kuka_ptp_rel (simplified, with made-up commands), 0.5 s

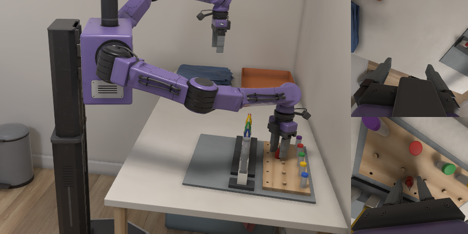R joints 77 31 97 56 49 101 -29, 640 -257 847, -1 0 -100, 37 -93 -1, 39. L joints 143 43 47 97 -23 -103 70, 502 241 1102, 0 0 -100, 0 -100 0, 94. Torso joints 738. Base. Camera 115 -1522 1506, 11 92 -38, 99 -11 4

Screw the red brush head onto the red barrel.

R: PTP_REL {A1 0.00, A2 -0.24, A3 -0.10, A4 -0.45, A5 0.13, A6 0.04, A7 -0.16}
R: GRIP(0.0)
L: PTP_REL {A1 -0.06, A2 -0.05, A3 0.01, A4 -0.08, A5 0.01, A6 0.00, A7 -0.03}
